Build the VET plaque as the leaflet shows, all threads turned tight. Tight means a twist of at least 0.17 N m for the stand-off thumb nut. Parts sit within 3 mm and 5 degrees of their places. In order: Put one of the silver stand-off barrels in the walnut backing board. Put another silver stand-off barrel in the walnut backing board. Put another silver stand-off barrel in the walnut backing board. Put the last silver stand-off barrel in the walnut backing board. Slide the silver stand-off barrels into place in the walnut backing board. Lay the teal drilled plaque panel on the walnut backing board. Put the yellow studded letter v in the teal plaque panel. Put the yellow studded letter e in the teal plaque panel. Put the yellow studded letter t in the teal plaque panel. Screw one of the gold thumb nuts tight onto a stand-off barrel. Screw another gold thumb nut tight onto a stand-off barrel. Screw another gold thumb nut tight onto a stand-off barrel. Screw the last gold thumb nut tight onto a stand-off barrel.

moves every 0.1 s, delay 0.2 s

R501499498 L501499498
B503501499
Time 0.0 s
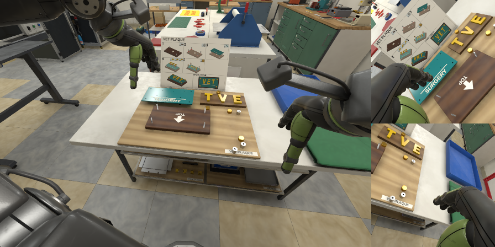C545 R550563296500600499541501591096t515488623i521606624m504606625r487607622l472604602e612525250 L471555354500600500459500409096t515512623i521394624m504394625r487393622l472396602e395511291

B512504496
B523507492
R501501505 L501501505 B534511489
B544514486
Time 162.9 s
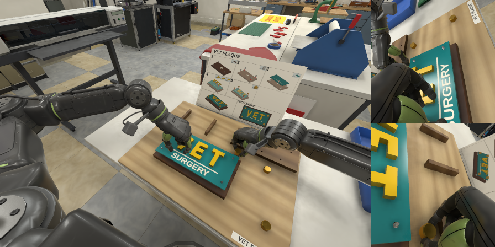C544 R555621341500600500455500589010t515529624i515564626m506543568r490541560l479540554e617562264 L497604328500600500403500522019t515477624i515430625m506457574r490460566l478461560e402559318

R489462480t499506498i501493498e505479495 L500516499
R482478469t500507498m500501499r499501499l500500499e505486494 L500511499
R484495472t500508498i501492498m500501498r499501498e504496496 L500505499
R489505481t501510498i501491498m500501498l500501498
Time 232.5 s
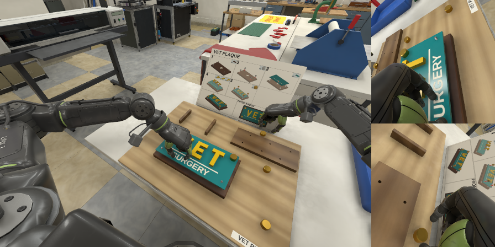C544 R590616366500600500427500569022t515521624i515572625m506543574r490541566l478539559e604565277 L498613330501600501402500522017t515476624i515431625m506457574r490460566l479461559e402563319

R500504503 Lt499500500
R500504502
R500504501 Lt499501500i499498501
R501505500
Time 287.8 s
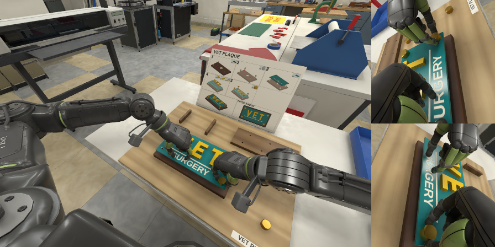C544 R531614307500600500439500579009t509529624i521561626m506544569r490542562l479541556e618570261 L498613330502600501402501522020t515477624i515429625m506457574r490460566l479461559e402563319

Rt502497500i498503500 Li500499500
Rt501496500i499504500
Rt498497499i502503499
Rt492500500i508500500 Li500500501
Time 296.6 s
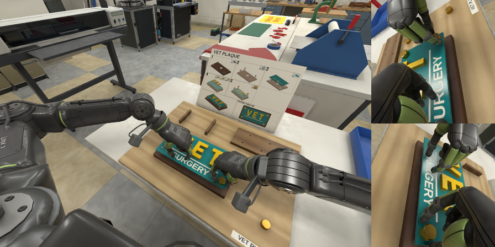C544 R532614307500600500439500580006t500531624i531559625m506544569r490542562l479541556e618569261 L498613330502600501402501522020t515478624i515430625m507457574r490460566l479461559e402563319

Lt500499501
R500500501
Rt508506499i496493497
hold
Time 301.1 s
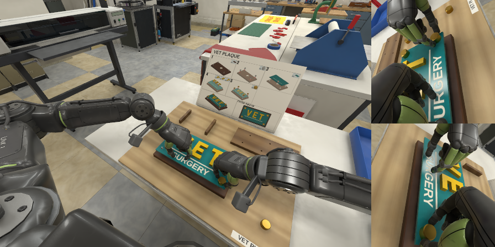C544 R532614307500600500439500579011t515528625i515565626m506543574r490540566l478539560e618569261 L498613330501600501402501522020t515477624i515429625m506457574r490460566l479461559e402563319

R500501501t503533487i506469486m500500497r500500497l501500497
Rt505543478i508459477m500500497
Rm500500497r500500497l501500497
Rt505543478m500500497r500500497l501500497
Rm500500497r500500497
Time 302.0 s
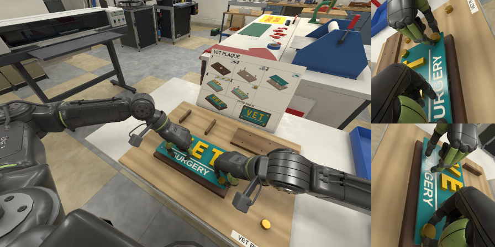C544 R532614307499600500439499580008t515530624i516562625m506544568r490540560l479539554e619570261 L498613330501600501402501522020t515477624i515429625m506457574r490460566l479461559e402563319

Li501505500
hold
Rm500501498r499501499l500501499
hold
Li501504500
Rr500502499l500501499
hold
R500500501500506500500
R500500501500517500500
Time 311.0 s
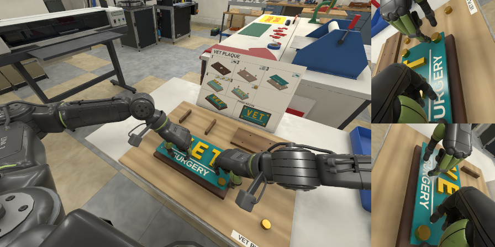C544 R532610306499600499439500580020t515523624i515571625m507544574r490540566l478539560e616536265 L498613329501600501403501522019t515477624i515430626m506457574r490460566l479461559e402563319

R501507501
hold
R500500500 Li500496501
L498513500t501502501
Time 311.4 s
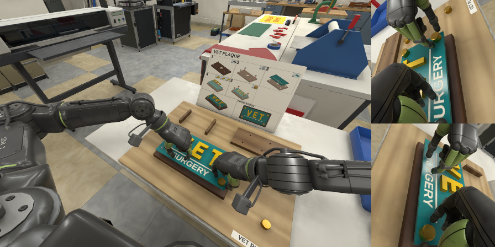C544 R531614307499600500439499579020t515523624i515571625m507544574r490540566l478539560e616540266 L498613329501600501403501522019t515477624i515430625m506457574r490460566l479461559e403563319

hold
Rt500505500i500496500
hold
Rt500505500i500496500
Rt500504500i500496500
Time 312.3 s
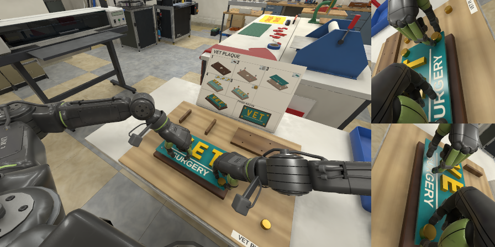C544 R531614306499600500439499579013t515527625i515565625m507544574r490540566l478539560e616540266 L498613330501600501403501522019t515477624i515430625m506457574r490460566l479461559e403563319

R501500501t503530489i505473489m500500497r500500497l501500497
Rt506542479i508462479 Li498495502
Rt505540480m500500497r500500497l501500497
Rt505536484i507467483m500500497r500500497l501500497 Lt500501501
Rt503528489i505474489m500500497r500500497 L497514500
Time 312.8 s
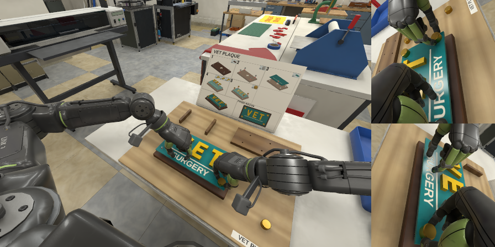C544 R532614307499600500439499580008t515530624i515562625m507544571r490540564l479539557e616540266 L498613329501600501403501522019t515478624i515430625m506457574r490460566l479461559e403563319

Rt502520494i503482494m500500497r500500497l500500498
Rt502519494i503483494m500500497r500500497l500500498 Lt501501501
Rm500500497l500500498
Rm500500497r500501497l500501498 Li499493500
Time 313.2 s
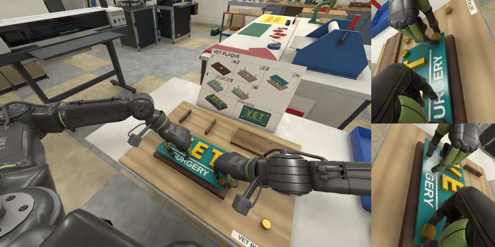C544 R532614307499600500439499580009t515529624i515563625m507544567r490540560l479539554e616541266 L498613329502600501403502522019t515477625i515430626m507457574r490460566l479461559e402563319

hold
Rm500501498 L498514500t501502500
Rr499501499l500501499 Lt501503500
hold
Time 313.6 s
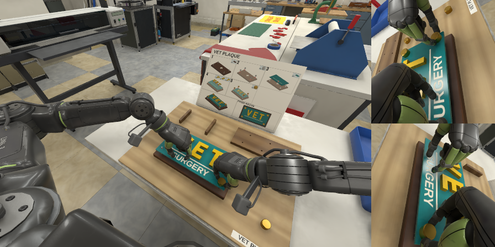C544 R532614307499600500439499580009t515529624i515563625m507544564r491541557l479540552e616540266 L498613330501600501403501522019t515476625i515429626m506457574r490460566l479461559e402563319

hold
Rr500502499l500501500 Lt501503501
hold
hold
hold
Li499495501
hold
R500498501
Lt500504501
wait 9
R500498500500513500500
R500498500499525500500e492508511
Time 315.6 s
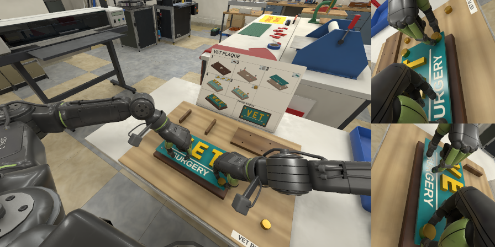C544 R531614307499600500439499580010t515529624i515563625m507545563r490543556l478542551e616540266 L498613330501600501403501522019t515477624i515429625m506457574r490460566l479461559e402563319

R500498501499530501500t504520494 Lt500505500
R500498501500528500500 Li500496500
R499498500501517500500t505524492i503479492
R499498501501506500500t505528489i504475489
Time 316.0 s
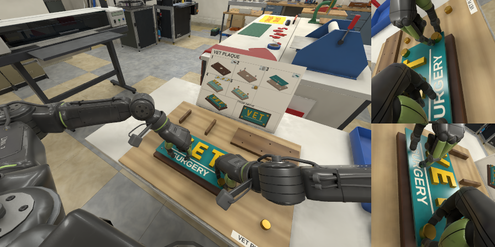C544 R532614307499600499466500594010t514529624i516563625m507545563r490543556l478542551e613544270 L498613330501600501403501522019t515477624i515429625m506457574r490460566l479461559e402563319

R500498501500501500500t507532487i506471487 Lt500504501i499496501
Rt507536484i505467484
Rt507539481i502464480
R500498501500502500500t508540480i507463479 Lt500503502i499495502
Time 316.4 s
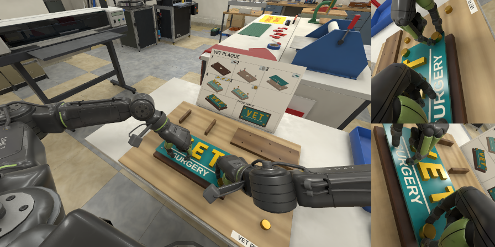C544 R532614306499600500481500598009t514530624i521562625m507545563r490543556l478542551e611546272 L498613330501600501402501522020t515478624i515429625m506457574r490460566l479461559e402563319

R500498501500514500500
R499498501500524500500e481501518
R499498501501518500500 Lt500503501
Rt510540479i507464480
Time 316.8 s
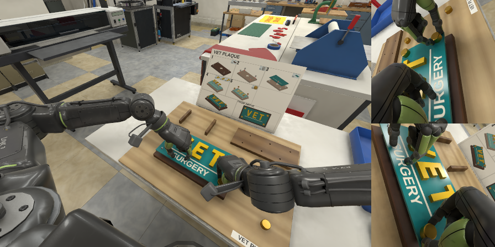C544 R531614306499600499489500599008t513530624i516562625m507545563r490543556l478542551e609547274 L498613330501600501403501522019t515477624i515429626m506457574r490460566l479461559e402563319

hold
Lt500504500
R500497501500502500500t512540479
R500498501500513500500
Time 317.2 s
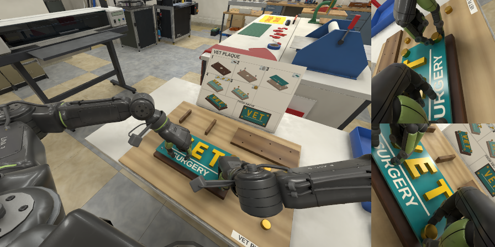C544 R531614306499600500505500600008t512531624i516562625m507545563r490543556l478542551e605547278 L498613330501600501403501522019t515477625i515429626m506457574r490460566l479461559e403563319

R500498501500523500500
R500497501499518500500
hold
Li500495500
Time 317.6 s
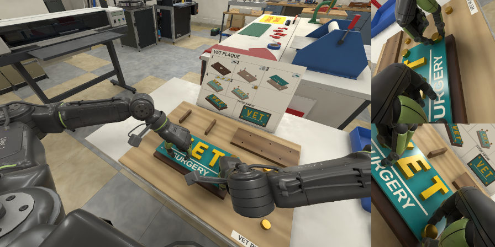C544 R531614306499600501523500597008t514530624i516562625m507545563r490543556l478542551e601549281 L498613330502600501403502522019t515477624i515430626m506457574r490460566l479461559e402563318

hold
R500497500500502499500
R500497500500509500500t512541479
R500497500499516500500 Li499496501
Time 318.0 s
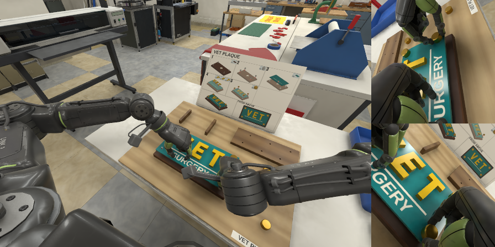C544 R531614306499600500528500596008t513530624i516562625m507545563r490543556l478542551e600550282 L498613330502600501402501522019t515477624i515429625m506457574r490460566l479461559e402563318

R500497500499512500500
hold
hold
hold
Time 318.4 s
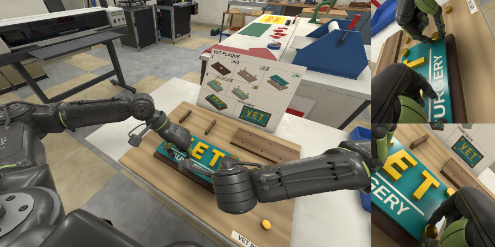C544 R531614306499600500543500590008t513531624i517562625m507545563r490543556l478542551e596551284 L498613329501600501402501522019t515477624i515429625m506457574r490460566l479461559e402563318

hold
R500498500500507500500e492496504
R500498500500512500500
R500497500499508500500t514541479
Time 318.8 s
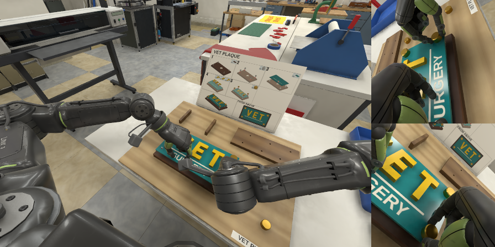C544 R531614306499600500543500590008t513530624i516562625m507545563r490543556l478542551e596551284 L498613329501600501403501522019t515477624i515429625m506457574r490460566l479461559e402563318

R500497500499503500500 Lt499503502
hold
L498513499i499497501
Rt511531487i504472487 Li499497501
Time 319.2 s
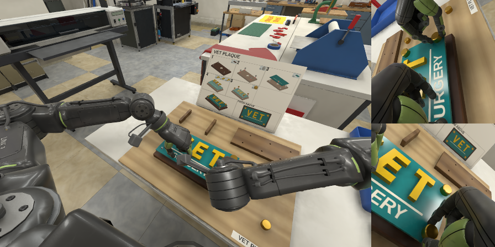C544 R531614306499600500552500585008t513531624i517562625m507545563r490543556l478542551e593551286 L498613329501600501403501522019t515477624i515429625m506457574r490460566l479461559e403563318

Rt504512497i501490497
Rt499499500i500501500
Rt499497500i500503500 Lt500504500
Rt500496500i500504500
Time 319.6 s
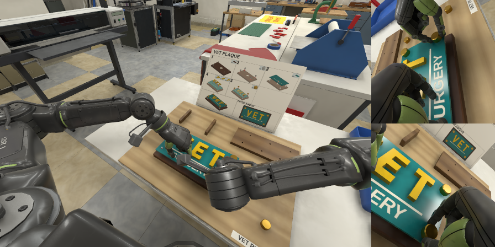C544 R531614306499600500552500585009t513530624i517563625m507545563r490543556l478542551e593551286 L498613329500600501402500522019t515476625i515429626m506457574r490460566l479461559e403563319

Rt501492500i499507500m500499505r500498504l501498502 Lt500505500i499497501
Rt502495500i499507500m499498507r500499503l501497503
Ri499502500m499498507r500498507l500498505
Rt501500500m499500506r500500504l500499504
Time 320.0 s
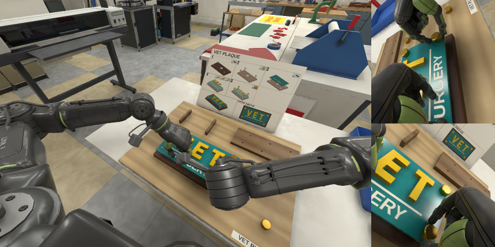C544 R531614307499600500552500585016t513525624i516568625m507544564r490543557l478541551e593551286 L498613329501600501403501522019t515477624i515429626m506457574r490460566l479461559e403563319

Rt501501500m500501504r500500504
Rm500500502r500500502l501500502
Rm500500502r500500502
Rr500500502l500500502 Li500495501
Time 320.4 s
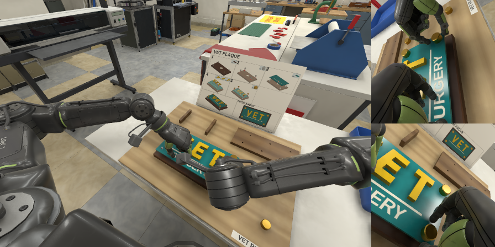C544 R531614306499600500553500585020t515523624i516571625m506543573r490541563l478539557e593551286 L498613329502600501403502522019t515477624i515430626m507457574r490460566l479461559e403563319

Rm500501501 Li500495500
Rr500499501
Rr500499501
hold
Rl501500501
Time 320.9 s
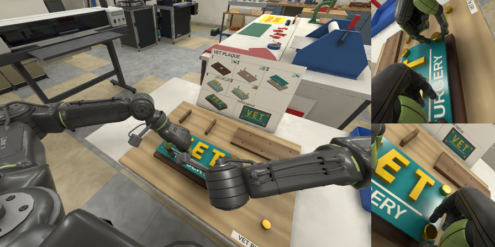C544 R531614306499600500553500585019t515523624i516571625m506544574r490541566l478539559e593551286 L498613330501600501402501522019t515477624i515429625m506457574r490460566l479461559e403563318

hold
R501501500
Li499497501
hold
R501500501
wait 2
R501488500 L498505499t500506501i500495501
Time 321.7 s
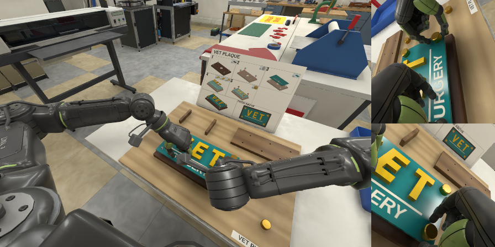C544 R531614306499600500552500585019t515523624i516571625m506544574r490540566l479539560e593551286 L498613330501600501403501522019t515477624i515429625m506457574r490460566l479461559e403563319

R503476499e504480497 L498496497
R513470496500499500500e514474490 L501484492t500505501i500495501e500493501
R525470490500497500500e527478480 L507474485500499500500t500499500i500499500
R538477485500494500500e541485468 L519479477500496500500t500497499i500503499
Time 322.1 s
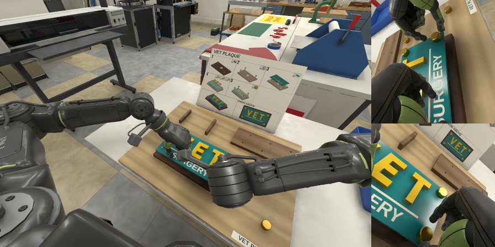C544 R532609306499600500552500585019t515523624i516571625m506544574r490540566l479539560e594547285 L497612329500600500403500522026t515482625i515426626m506457574r490460566l479461559e402563318

R547488483500493500500e550492456 L530491473500493501500t500496499
R550493488500492500500e552496446 L535497473500491501500
R550494493500492499500 L535499474500491500500i500501500
R550493496500492499500 L533499474500491499500
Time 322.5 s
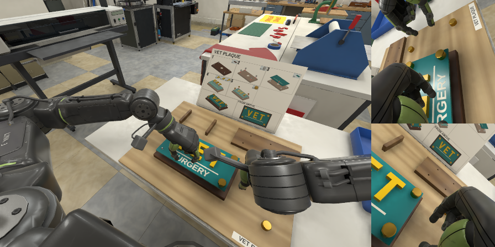C544 R547600301499600500546500589019t515523624i516571625m506544574r490540566l479539560e611540271 L505605320500600500401500517023t515480624i515427625m506457574r490460566l479461559e408561322

R550494496500492500500 L532499474500491500500
R551494491500493500500 L533499473500491500500
R550494485500493499500 L534499473500491500500
R547494479500493499500 L533499473500491500500
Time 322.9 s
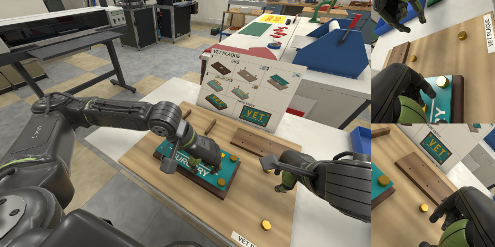C544 R568597299499600500535501594019t515523624i516571625m506544574r490540566l479539560e629542242 L519605309499600500400499503022t515479624i515427625m506457574r490460566l479461559e423564331

R544494474500493499500 L533499474500491500500
R541494472500492500500 L532499474500491500500
R542493472500492500500 L532500474500491499500e559502499
R544493476500492499500 L532500474500492499500
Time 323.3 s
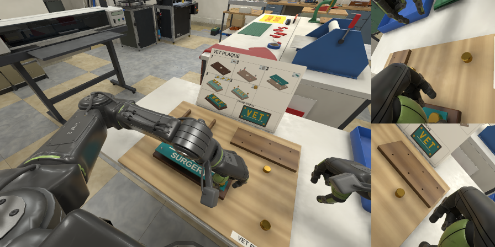C544 R589595291500600500524500597019t515523624i516571625m506544574r490540566l479539560e634547210 L534605298499600499400499490022t515479624i515427625m506457574r490460566l479461559e446568337

R546493481500492499500 L532500475500492500500
R546494484500492499500 L531504476500492500500
R547494484500492499500e488508477 L528509477500492500500
R546493484500492499500e491507484 L518518484
